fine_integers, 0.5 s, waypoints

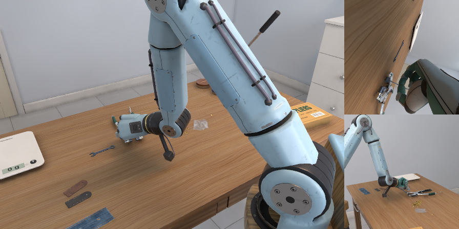R 717 -374 44, 44 -77 -47, 86 51 -4, 0, tips 18 40 106, 20 51 108, 6 45 64, -10 42 58, -22 41 52. Camera 395 399 581, 18 -85 -50, -98 -21 0
71684,-37361,4432,10291,18642,-6681,0,1766,3975,10604,1975,5147,10792,643,4453,6429,-962,4167,5751,-2168,4110,5204

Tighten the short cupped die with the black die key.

71635,-37264,4012,10285,18654,-6680,0,1820,4295,10407,2020,4792,10583,645,4461,6431,-977,4112,5809,-2107,4029,5262
